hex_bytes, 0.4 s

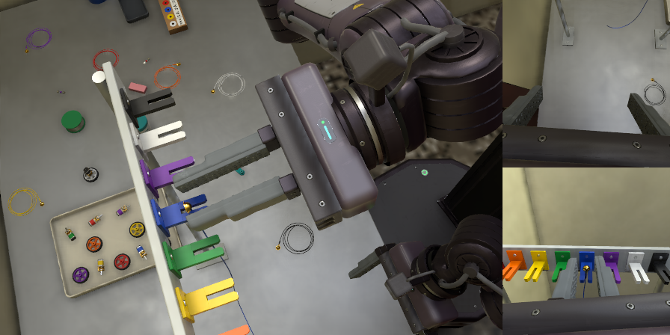R -65 356 128, -93 16 -34, -36 -9 93, 22. L 130 785 99, -49 84 -23, -31 8 95, 110. Camera 1020, -6 92 39, 100 7 0

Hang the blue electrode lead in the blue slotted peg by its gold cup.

80E7F86108008008005D1800800800800800800000
